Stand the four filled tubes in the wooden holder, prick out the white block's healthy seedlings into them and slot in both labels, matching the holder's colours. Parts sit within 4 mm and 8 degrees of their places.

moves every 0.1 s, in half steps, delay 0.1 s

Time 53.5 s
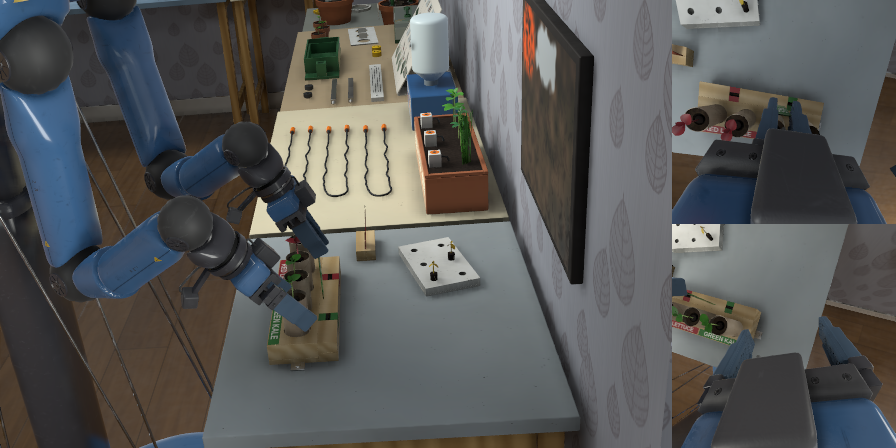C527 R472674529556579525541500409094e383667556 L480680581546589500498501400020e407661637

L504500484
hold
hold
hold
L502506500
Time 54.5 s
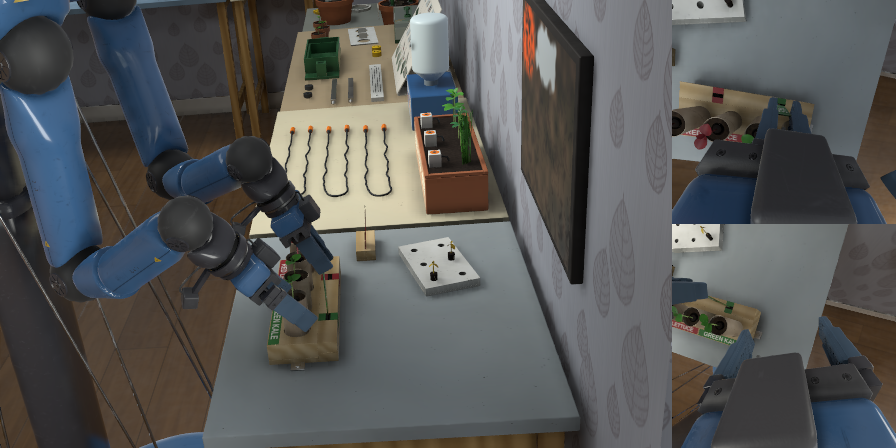C527 R472674529556579525541500409094e383667556 L482685576546589500498501400020e408660635

L500526500
L500520500
L500514500
L500506500500500500507
hold
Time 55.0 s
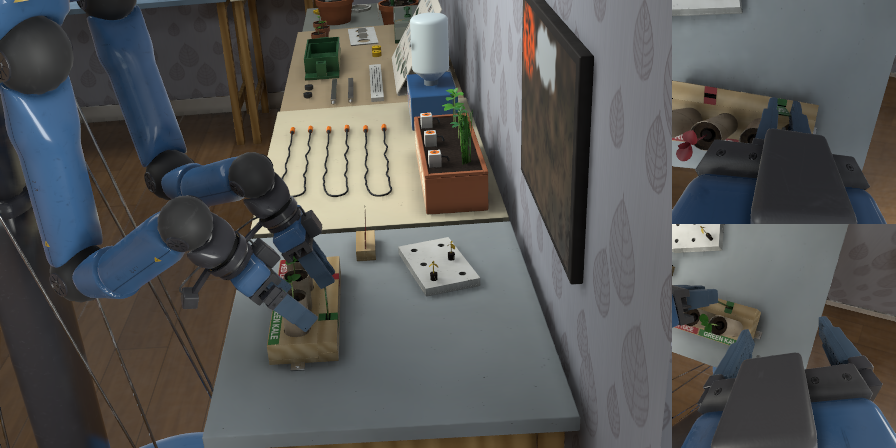C527 R472674529556579525541500409094e383667556 L482691576546589500498501400020e407661637

hold
hold
hold
hold
hold
L500488500
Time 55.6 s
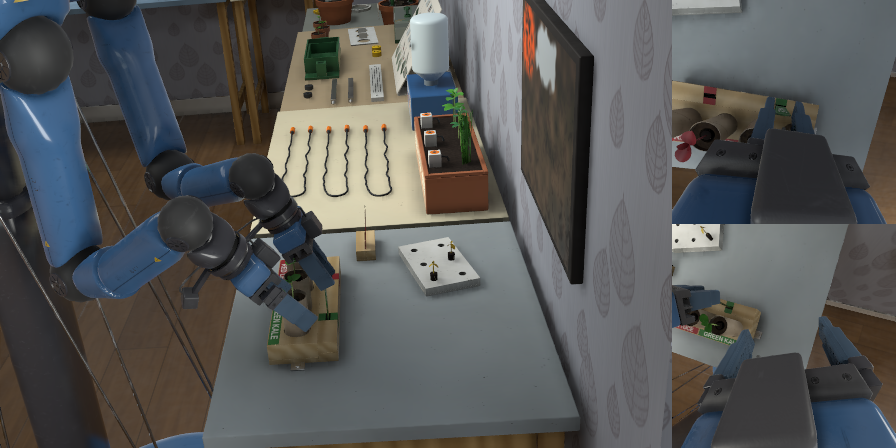C527 R472674529556579525541500409094e383667556 L482691576546589500498501400027e407661637

L500474502
L500458506
L500446516
L500448536
L502460556
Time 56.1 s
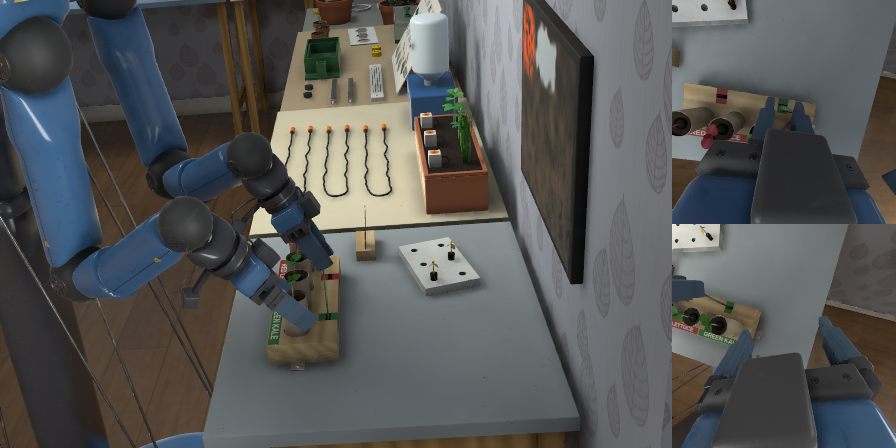C527 R472674529556579525541500409094e383667556 L482681579546589500498501400027e408660636

L507474576500500498500
L513486592
L515496598500498498500
L519504598500498498500
L523508596500500498500
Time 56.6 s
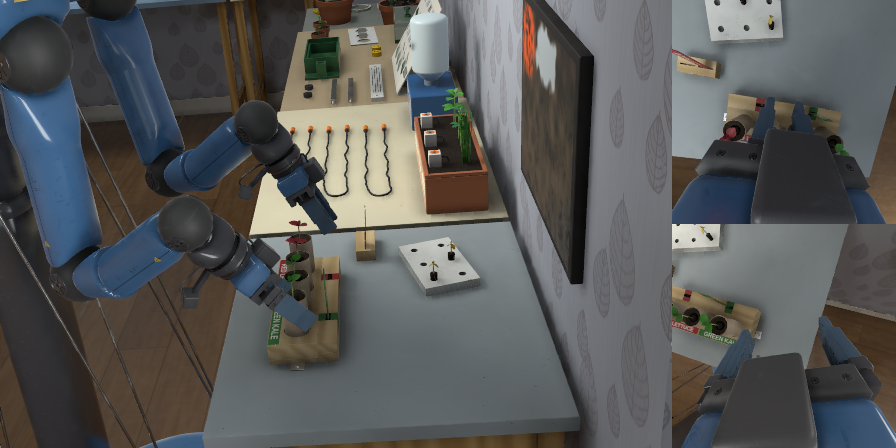C527 R472674529556579525541500409094e383667556 L484677602547588499498500400027e405664646

L525512594500500496500
L529514594
L531516594
L533518592502500498500
L537518590
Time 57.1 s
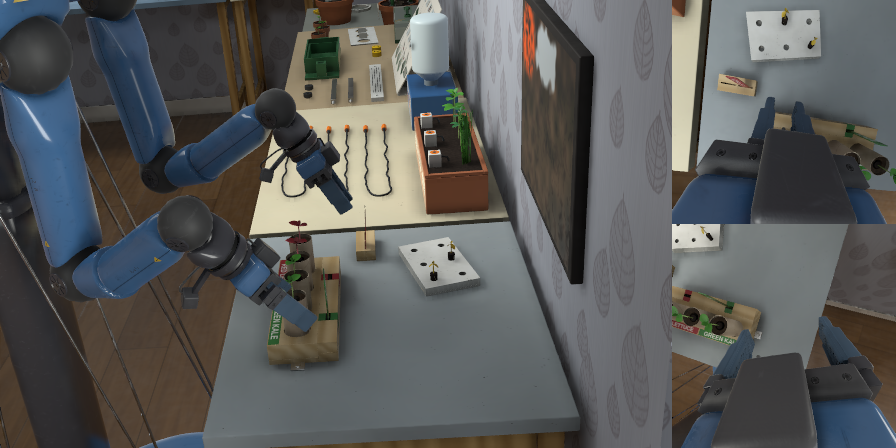C527 R472674529556579525541500409094e383667556 L492680628549587499498500400027e399666657

L537518582500500498500
L534516572
L526512552
L518506530502500498500
L508502514
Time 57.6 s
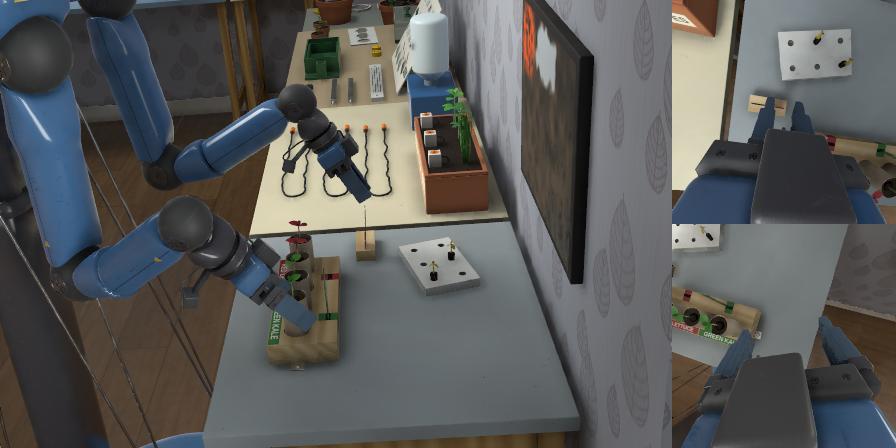C527 R472674529556579525541500409094e383667556 L501685647550587499498500400027e399666660

hold
hold
hold
hold
L500508500498500500500
L500518498
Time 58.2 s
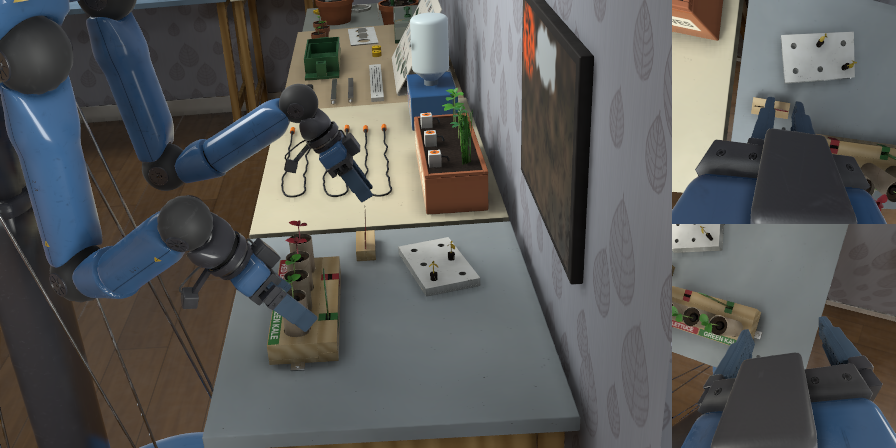C527 R472674529556579525541500409094e383667556 L501685648550586499498500400027e400666660

L500526498
L500532500
L500532500
L500528500
L500518500
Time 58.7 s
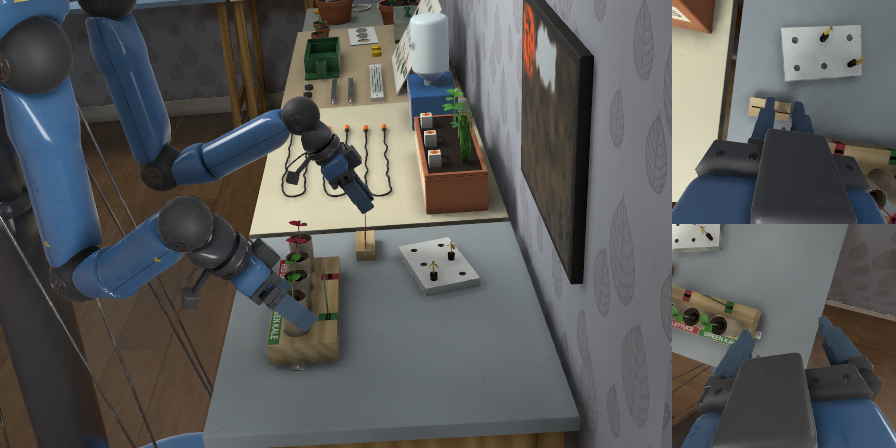C527 R472674529556579525541500409094e383667556 L502692648550586499498500400027e397666661

L500510500
hold
hold
L500500500500500500491
hold
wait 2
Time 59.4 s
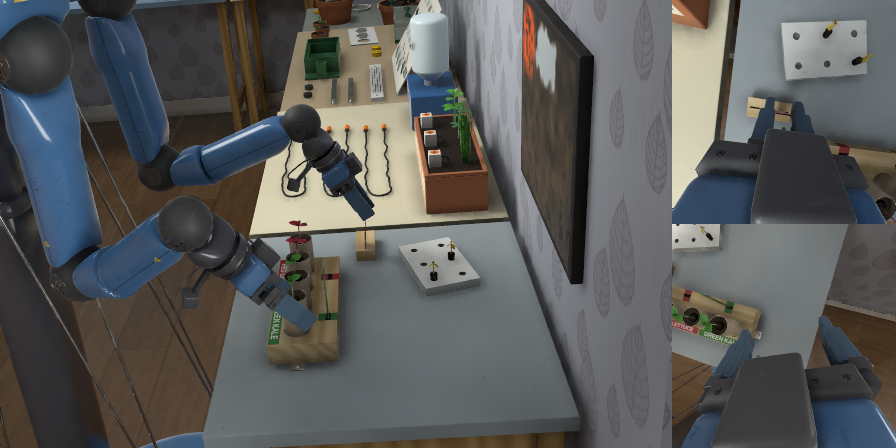C527 R472674529556579525541500409094e383667556 L502695648550586499498500400027e396667661

hold
hold
L500496500
L500486500
L500474500
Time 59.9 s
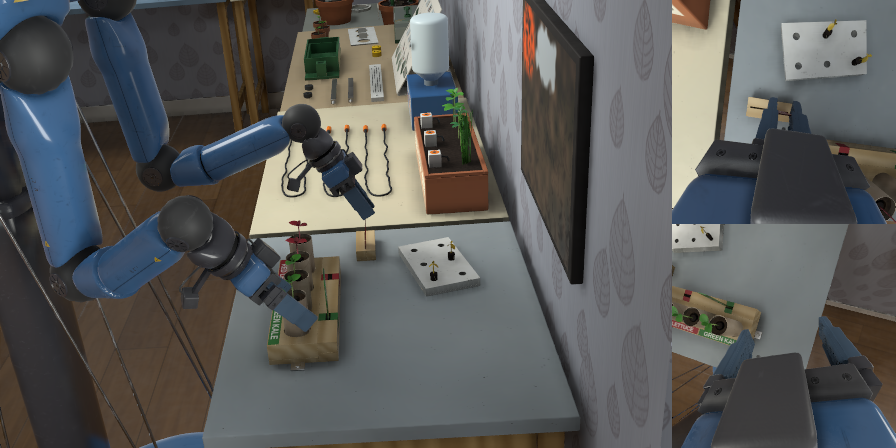C527 R472674529556579525541500409094e383667556 L502695648550586499498500400020e396667661

L500464498
L498458494
L488462476
L476470454500500498500
L466476434500498496500
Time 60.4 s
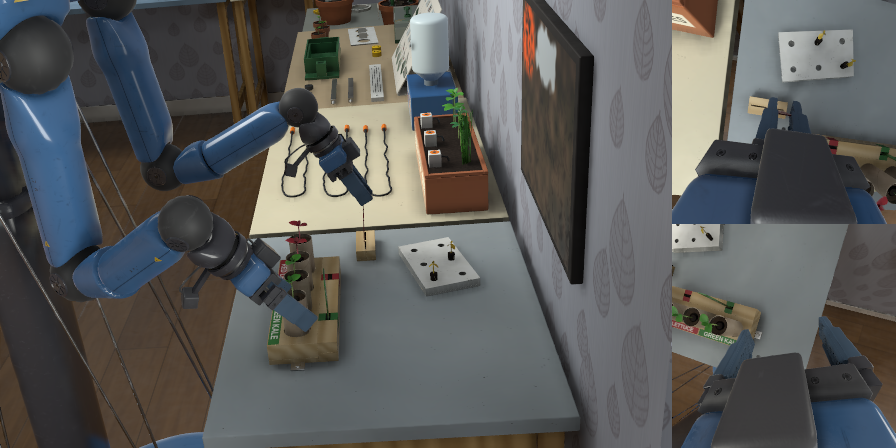C527 R472674529556579525541500409094e383667556 L501686645550586498498500400020e399666660

L457482420500498496500
L453486412500500496500
L453490412500500496500
L455492418500500496500
L462492426
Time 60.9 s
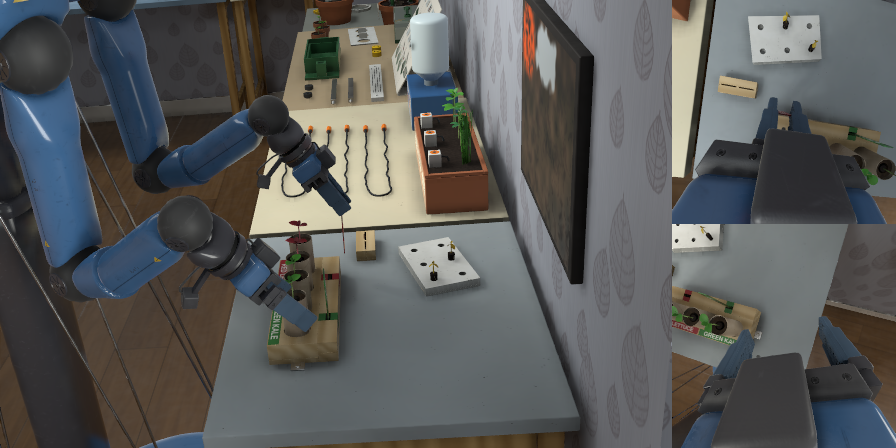C527 R472674529556579525541500409094e383667556 L489681624554584500499500400020e395667658

L472496446
L482498468
L492498486500500498500
hold
hold
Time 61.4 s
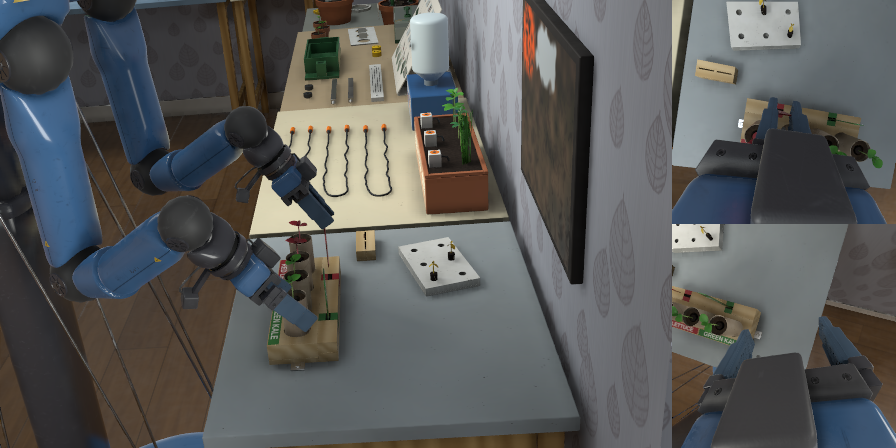C527 R472674529556579525541500409094e383667556 L482680611555583500499500400020e394667656

hold
L500508500498502502500
L500516500
L500522502
L498528500
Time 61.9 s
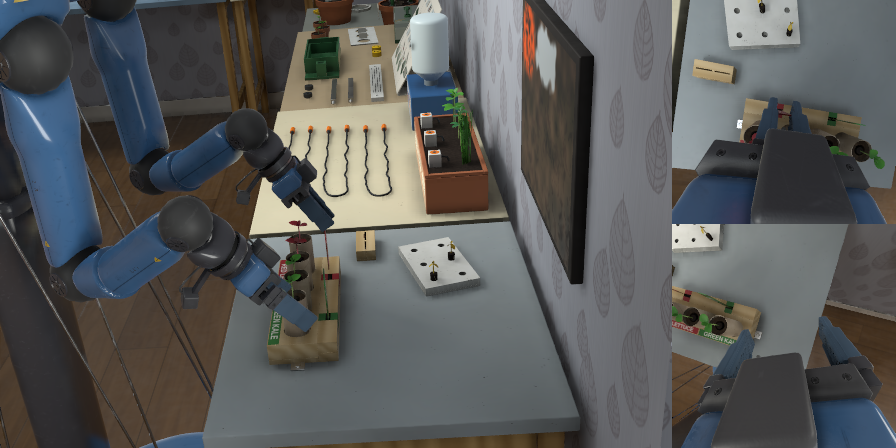C527 R472674529556579525541500409094e383667556 L482682611555584499498500400020e394667657

L500532500
L500530500
L500528500500500502500
L500522500
L500514500
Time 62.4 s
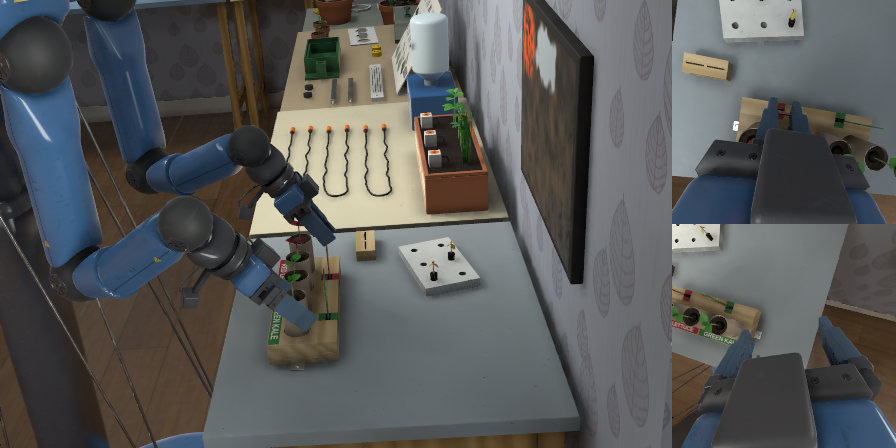C527 R472674529556579525541500409094e383667556 L482690611554584499498500400020e392667659

L500508500500500500507
hold
hold
hold
hold
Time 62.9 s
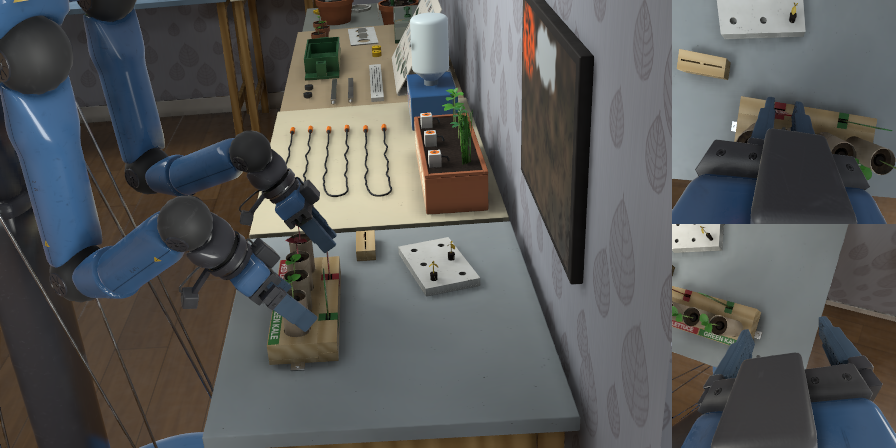C527 R472674529556579525541500409094e383667556 L482692611554584499498500400027e391667659

hold
hold
L500484500
L500468500500500500540
L498442502500500498540
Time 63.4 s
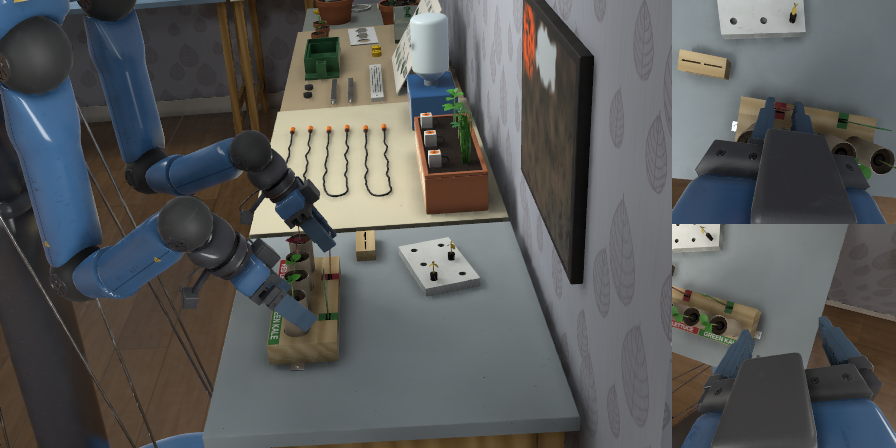C527 R472674529556579525541500409094e383667556 L482691611554584499498500400027e391667659

L494420510502500496540
L488414524500500494540
L480418538500500492540
L470434552500500492534
L466450560502500492500
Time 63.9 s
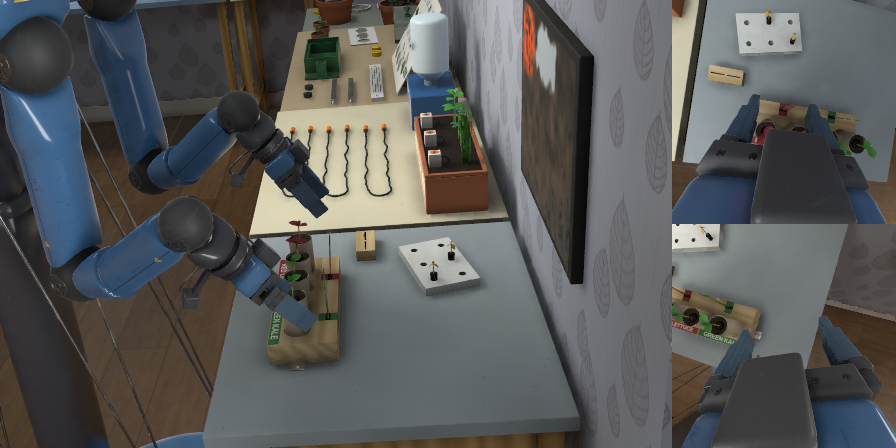C527 R472675529556579525541500409094e383667556 L480671616558582499498500400067e393667658

L472470552502500494500
L482486534
L492496516
hold
L500500498
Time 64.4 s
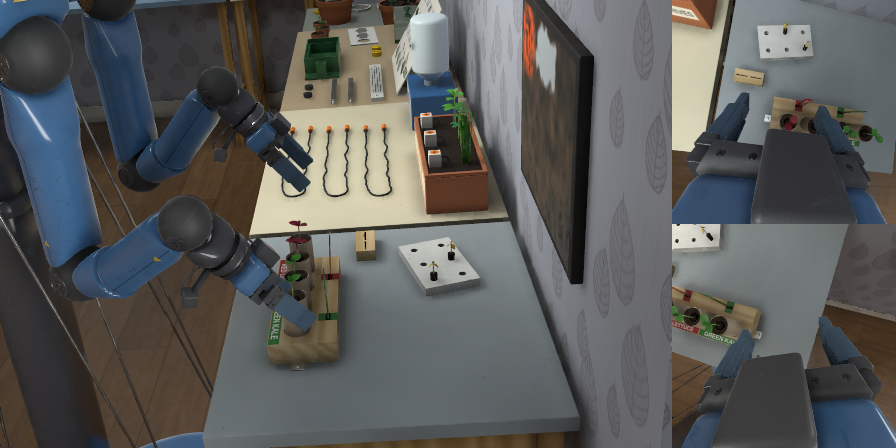C527 R471674529556579525541500409094e383667556 L473663627561579499498500400094e386667663

hold
hold
hold
hold
hold
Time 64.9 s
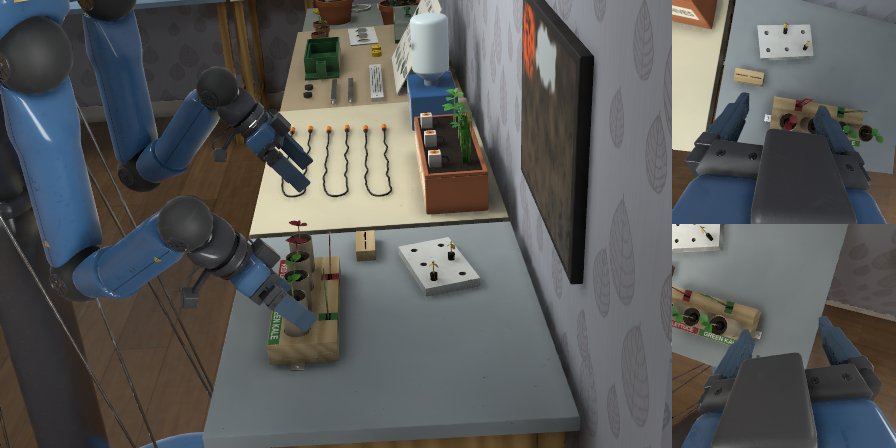C527 R472674529556579525541500409094e383667556 L473663627561579499498500400094e387667663

hold
hold
hold
hold
hold
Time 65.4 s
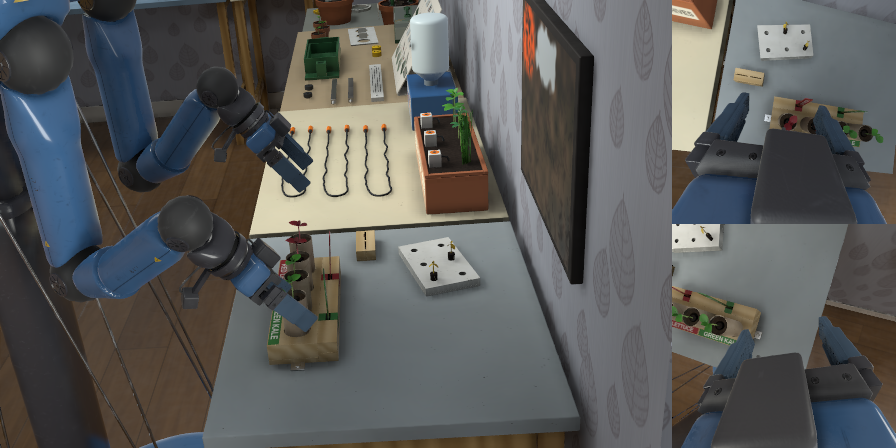C527 R472674529556579525541500409094e383667556 L474663627561579499498500400094e387667663

done
